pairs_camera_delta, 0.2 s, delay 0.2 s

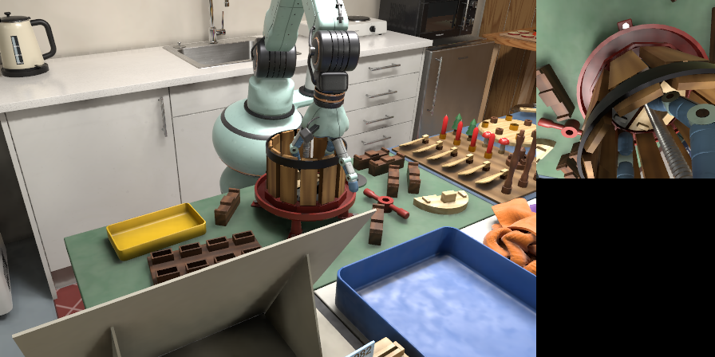R 110 -25 982, -5 83 55, -50 -50 71, 104, tips 0 -111 126, 30 17 147, -29 17 146. Base. Camera 576, -1 -88 -47

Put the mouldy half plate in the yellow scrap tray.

position x=+0 y=+38 z=+21 rotation rx=-0.2 ry=+0.0 rz=+0.0 grip=-1 thumb thumb_x=+0 thumb_y=+1 thumb_z=+0 index index_x=+0 index_y=+0 index_z=+0 middle middle_x=+0 middle_y=+0 middle_z=+0 | base forward=+0 left=+0 turn_left=+0.0
